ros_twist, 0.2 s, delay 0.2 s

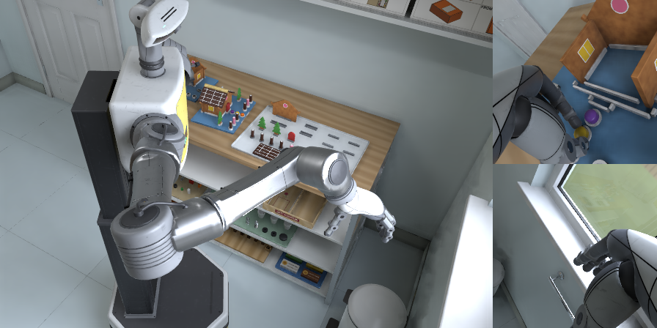R 543 -443 496, 0 0 -100, 100 0 0, 104, tips 9 -10 133, 25 112 135, 7 113 135, -11 113 131. L 4 822 28, 0 0 -100, 49 -87 0, 4, tips 16 -37 133, 18 -65 134, 7 -49 68, -11 -47 60. Base. Camera 251 -1039 1265, 5 72 -69, 100 -3 4

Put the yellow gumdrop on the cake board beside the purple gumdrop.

right_twist: {linear: {x: 0.000, y: 0.000, z: 0.000}, angular: {x: 0.00, y: 0.00, z: 0.00}}
right_gripper: {position: 0.104}
right_thumb: {thumb_x: 0.000, thumb_y: 0.000, thumb_z: 0.000}
right_index: {index_x: 0.000, index_y: 0.000, index_z: 0.000}
right_middle: {middle_x: 0.000, middle_y: 0.000, middle_z: 0.000}
right_ring: {ring_x: 0.000, ring_y: 0.000, ring_z: 0.000}
left_twist: {linear: {x: 0.003, y: 0.000, z: 0.004}, angular: {x: 0.00, y: 0.00, z: 0.00}}
left_gripper: {position: 0.005}
left_thumb: {thumb_x: 0.000, thumb_y: 0.039, thumb_z: 0.010}
left_index: {index_x: -0.005, index_y: -0.038, index_z: 0.010}
left_middle: {middle_x: 0.000, middle_y: 0.000, middle_z: 0.000}
left_ring: {ring_x: 0.000, ring_y: 0.000, ring_z: 0.000}
cmd_vel: {linear: {x: 0.000, y: 0.000}, angular: {z: 0.00}}
